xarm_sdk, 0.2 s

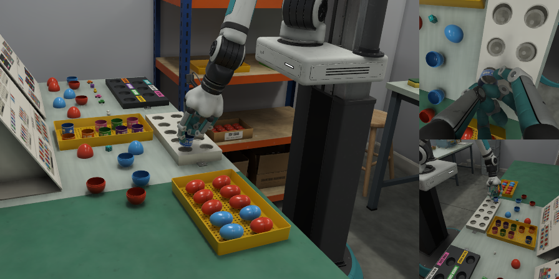R 484 202 72, 27 -25 -93, -69 62 -37, 20, tips 0 29 99, 23 -6 148, 5 -12 115, -6 -11 116, -23 -6 148. Camera 815 1249 527, -32 -86 -39, -94 33 5
arm.set_servo_cartesian([484.1, 201.9, 71.7, -158.2, -0.2, -131.8])
arm.set_gripper_position(109)
arm.move_thumb(0.0, 28.6, 98.9)
arm.move_index(22.9, -6.1, 148.4)
arm.move_middle(5.3, -11.9, 115.0)
arm.move_ring(-5.6, -11.4, 115.7)
arm.move_little(-22.8, -6.1, 148.4)

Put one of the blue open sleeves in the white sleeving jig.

arm.set_servo_cartesian([485.3, 202.2, 60.2, -158.3, -0.2, -131.8])
arm.set_gripper_position(124)
arm.move_thumb(0.0, 28.0, 100.2)
arm.move_index(4.2, -5.0, 139.6)
arm.move_middle(-7.7, -12.9, 101.6)
arm.move_ring(7.5, -13.1, 103.0)
arm.move_little(-4.2, -5.0, 139.6)
